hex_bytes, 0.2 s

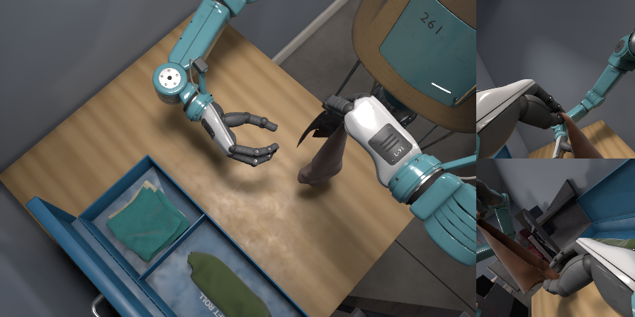R 68 725 264, 99 16 0, 0 2 -100, 26, tips 15 26 124, 21 67 125, 4 68 125. L 150 520 235, -23 77 60, 66 58 -48, 0, tips 12 -41 125, 22 -50 126, 4 -51 126. Base. Camera 1773, 1 96 29, 100 -1 0

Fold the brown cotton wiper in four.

8287DB83D8958157E9BB88008008008008008008008008008507F682A7BA8958CCFFF800800800800800800800800800800800800
